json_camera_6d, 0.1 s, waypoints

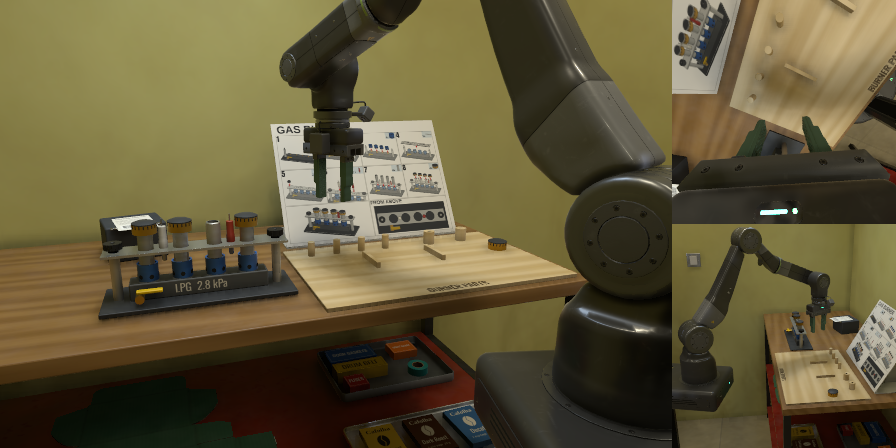R -5 -58 962, 1 97 24, 74 15 -66, 52. Base. Camera 325, -1 -97 -24
{"arm": {"position": [-0.005, -0.058, 0.962], "rotation": [0.674, -0.178, 0.717, 0.739, 0.154, -0.656], "gripper": 0.052}, "base": [0.000, 0.000, 0.000]}

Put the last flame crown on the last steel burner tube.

{"arm": {"position": [0.063, -0.053, 0.985], "rotation": [0.672, -0.178, 0.719, 0.741, 0.158, -0.653], "gripper": 0.052}, "base": [0.000, 0.000, 0.000]}
